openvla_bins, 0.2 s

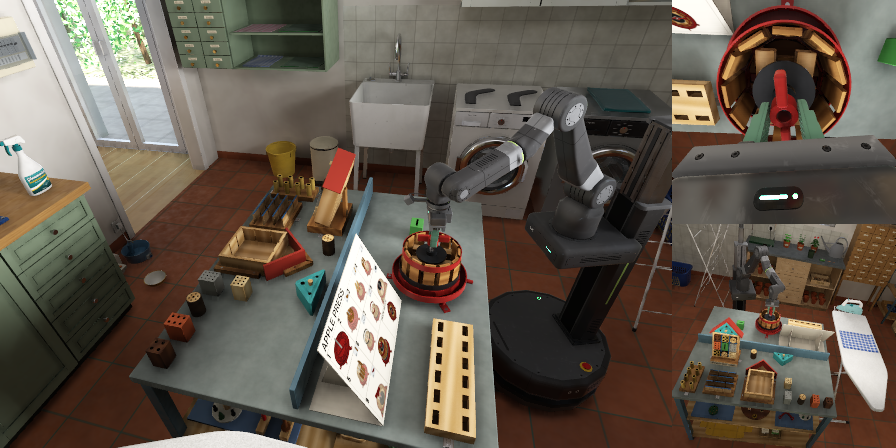R 312 49 1244, 4 81 59, 12 -59 80, 33. Base. Camera 979, -4 -81 -59

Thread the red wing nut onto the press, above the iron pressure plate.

128 128 128 131 184 169 54 128 128 128
